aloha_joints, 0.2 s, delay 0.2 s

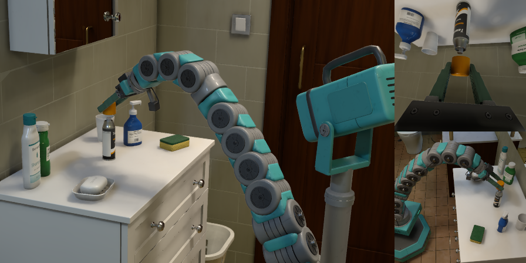R joints -19 10 8 4 -15 27 -3, 761 13 899, 78 3 -62, -5 100 0, 38. Torso joints 104. Camera -573 1308 1402, 58 -76 -30, -78 -62 4
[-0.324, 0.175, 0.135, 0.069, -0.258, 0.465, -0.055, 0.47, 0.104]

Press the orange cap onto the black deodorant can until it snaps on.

[-0.319, 0.172, 0.137, 0.081, -0.264, 0.450, -0.043, 0.00, 0.104]
